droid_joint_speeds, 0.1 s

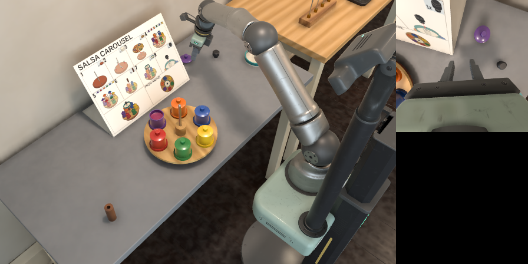R joints 1 43 -22 75 28 57 -51, 685 -132 119, 21 9 -97, 36 -93 -1, 36. Torso joints 467. Base. Camera -180 816 1203, 42 -47 -78, -74 -67 0

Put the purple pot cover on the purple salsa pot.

[0.35, 0.65, 0.19, -0.97, 0.14, 0.13, -0.12, 0.67, 0.000, 0.000, 0.000, 0.00]
